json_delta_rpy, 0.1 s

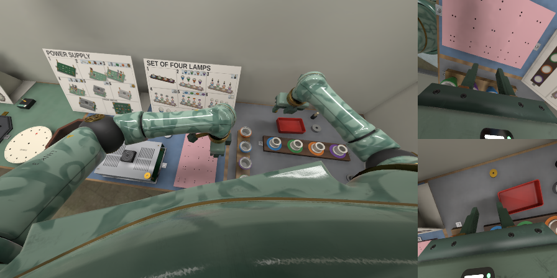R 438 -424 110, 29 -10 -95, -34 -94 -1, 41. L 307 -87 110, 0 0 -100, 97 -26 0, 41. Base. Camera 101 -14 630, 44 -9 -89, -21 -98 0

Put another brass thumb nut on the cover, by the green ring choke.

{"base": {"forward": 0.7, "left": -5.4, "turn_left": 0.3}}
